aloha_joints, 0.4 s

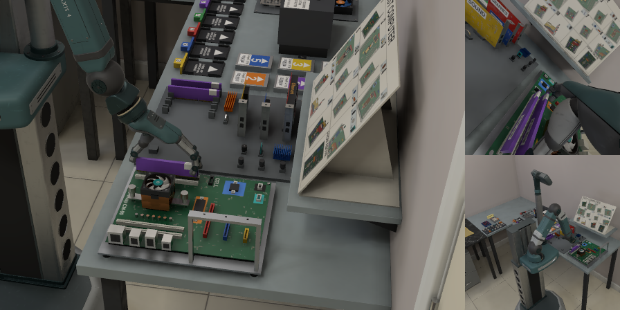R joints -86 34 129 -19 -3, 79 475 65, 3 0 -100, 3 100 0, 96, tips 16 -23 116, 23 121 115, 4 111 120. Torso joints 624. Base. Camera 1294 804 1040, -79 -12 -60, -17 99 2
[-1.502, 0.589, 2.247, -0.339, -0.047, 1.00, 0.016, -0.023, 0.116, 0.023, 0.121, 0.115, 0.004, 0.111, 0.120, 0.624, 0.000, 0.000, 0.000]

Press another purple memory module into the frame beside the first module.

[-1.501, 0.628, 2.236, -0.369, -0.049, 1.00, 0.015, -0.014, 0.120, 0.021, 0.101, 0.122, 0.004, 0.111, 0.120, 0.624, 0.000, 0.000, 0.000]
